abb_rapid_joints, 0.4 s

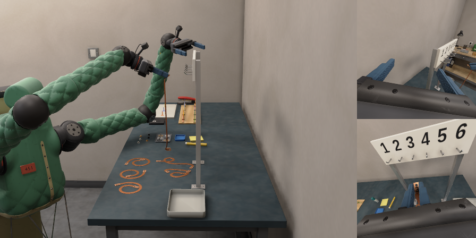R joints 123 1 -73 92 -109 64 60, 600 411 476, 62 66 -43, 73 -68 0, 13. L joints 43 86 21 100 -83 71 -8, 539 707 549, 97 -22 -15, -24 -95 -19, 110. Torso joints 381. Camera 1743 -919 790, -60 75 -28, 78 62 -2
T_ROB_R: MoveAbsJ [123.1,0.7,-73.4,91.7,-109.1,64.3,60.1], vmax, fine, tool0;
T_ROB_R: g_MoveTo 13.2;
T_ROB_L: MoveAbsJ [42.9,86.2,20.8,100.1,-83.3,71.4,-8.3], vmax, fine, tool0;
T_ROB_L: g_MoveTo 110.0;
Set_torso [380.9];

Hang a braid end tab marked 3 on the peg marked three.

T_ROB_R: MoveAbsJ [121.4,-0.2,-70.1,87.2,-112.2,54.6,53.1], vmax, fine, tool0;
T_ROB_R: g_MoveTo 0.4;
T_ROB_L: MoveAbsJ [42.9,86.1,20.9,100.1,-83.4,71.5,-8.3], vmax, fine, tool0;
